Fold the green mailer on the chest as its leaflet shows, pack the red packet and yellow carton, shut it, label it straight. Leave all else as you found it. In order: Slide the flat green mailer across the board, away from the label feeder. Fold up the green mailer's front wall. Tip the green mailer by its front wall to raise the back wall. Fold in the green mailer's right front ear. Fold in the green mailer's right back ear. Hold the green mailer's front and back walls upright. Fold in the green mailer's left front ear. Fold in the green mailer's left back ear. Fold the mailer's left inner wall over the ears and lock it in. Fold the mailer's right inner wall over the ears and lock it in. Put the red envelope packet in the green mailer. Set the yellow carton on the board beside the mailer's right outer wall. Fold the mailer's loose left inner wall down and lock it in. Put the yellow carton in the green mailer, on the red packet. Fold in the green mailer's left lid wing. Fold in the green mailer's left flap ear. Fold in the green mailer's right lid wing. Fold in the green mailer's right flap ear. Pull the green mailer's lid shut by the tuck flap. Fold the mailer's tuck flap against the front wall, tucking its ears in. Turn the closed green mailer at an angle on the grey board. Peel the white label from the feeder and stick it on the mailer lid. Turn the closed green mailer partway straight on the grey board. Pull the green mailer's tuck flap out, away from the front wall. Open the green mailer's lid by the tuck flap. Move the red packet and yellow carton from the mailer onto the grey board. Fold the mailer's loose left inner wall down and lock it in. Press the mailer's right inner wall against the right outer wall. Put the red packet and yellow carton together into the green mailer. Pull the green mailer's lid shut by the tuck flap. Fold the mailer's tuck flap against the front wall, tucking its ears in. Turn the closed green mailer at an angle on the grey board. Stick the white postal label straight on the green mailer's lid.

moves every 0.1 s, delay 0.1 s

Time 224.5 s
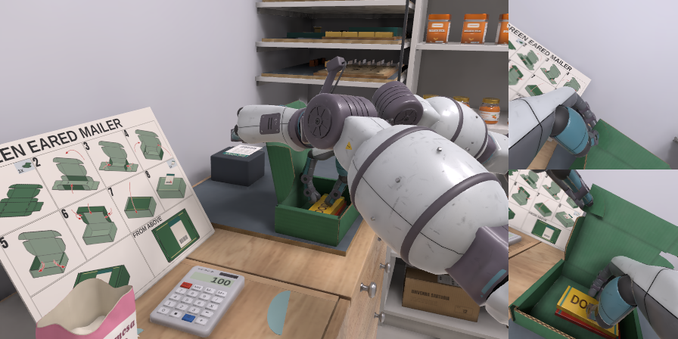C519 R541592472489599490412494547016t522543651i530580655m506579653e671578508 L507550458508538592600500491004t522450649i530426653m506425652e589566314

L483500471500514500500t500502500i500498500m500497500e473447456
L484499472500510500500t500504501i500498501e481457465
L491500485t500509503i500496502m500497502e491478483
Lt499511503i500496501m500497501
Lt499510503i500496501m500497502
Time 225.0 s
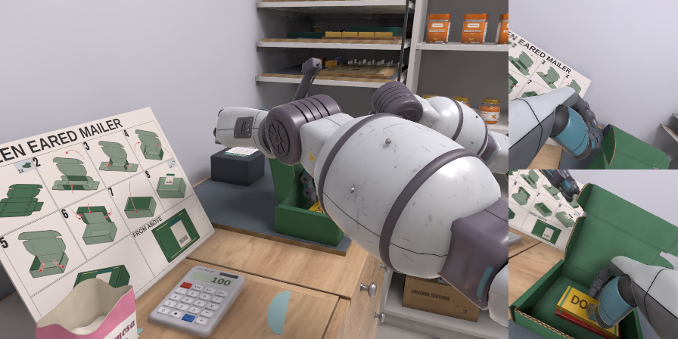C519 R541592472489599490412494547016t522543651i530580655m506579653e671578508 L502550449521537590597500478017t522458651i530421654m506420654e581551301

Lt499507502m500498501
Lt500504501i500498501
Lt500503500m500499500
Li500499500
R502506500499500500500 L504506496499501501500t500501500i500501500m500501500
